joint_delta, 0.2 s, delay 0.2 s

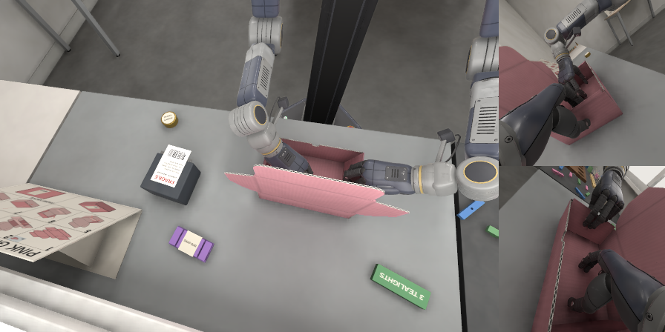R joints -7 16 -1 77 34 -76 -67, 463 -50 17, 1 1 -100, 33 95 1, 64, tips 16 6 124, 24 85 126, 6 84 125, -10 41 64, -21 40 58. L joints 45 31 -57 67 82 -82 -91, 457 112 54, 2 -33 -94, -1 94 -33, 15, tips 15 -32 124, 24 -62 125, 6 -62 125, -10 -44 58, -22 -42 51. Torso joints 659. Base. Camera 713 -28 682, -34 -21 -92, -28 95 -11

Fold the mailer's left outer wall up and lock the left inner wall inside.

R501495501479503515484497t499502500i499499499m500500500r500500500l500500500 L491494536436573478432507t500504500i500496500m500496500r500500501l500500500 T499 B500500500
